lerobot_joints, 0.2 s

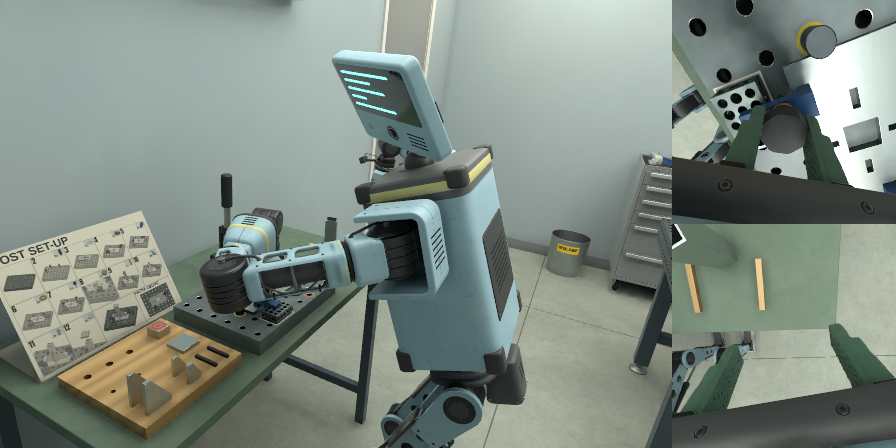R joints 106 94 -72 128 95 -94 26, 346 -436 208, 14 2 -99, 14 -99 0, 81. L joints 93 35 -80 112 77 -95 129, 431 129 74, 0 0 -100, 81 -59 0, 35. Torso joints 456. Base. Camera -217 1086 719, 40 -85 -35, -89 -45 6
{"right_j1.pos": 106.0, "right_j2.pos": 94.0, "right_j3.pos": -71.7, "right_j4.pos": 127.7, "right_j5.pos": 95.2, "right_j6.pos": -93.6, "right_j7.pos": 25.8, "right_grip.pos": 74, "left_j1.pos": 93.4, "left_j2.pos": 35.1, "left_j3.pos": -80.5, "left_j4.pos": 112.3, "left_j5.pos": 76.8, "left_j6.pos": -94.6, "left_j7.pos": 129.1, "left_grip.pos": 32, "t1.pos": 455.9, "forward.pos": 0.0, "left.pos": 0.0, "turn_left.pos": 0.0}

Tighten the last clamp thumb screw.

{"right_j1.pos": 106.0, "right_j2.pos": 94.0, "right_j3.pos": -71.8, "right_j4.pos": 127.7, "right_j5.pos": 95.2, "right_j6.pos": -93.6, "right_j7.pos": 25.8, "right_grip.pos": 74, "left_j1.pos": 94.1, "left_j2.pos": 35.2, "left_j3.pos": -81.2, "left_j4.pos": 112.3, "left_j5.pos": 77.2, "left_j6.pos": -94.1, "left_j7.pos": 111.4, "left_grip.pos": 23, "t1.pos": 455.9, "forward.pos": 0.0, "left.pos": 0.0, "turn_left.pos": 0.0}
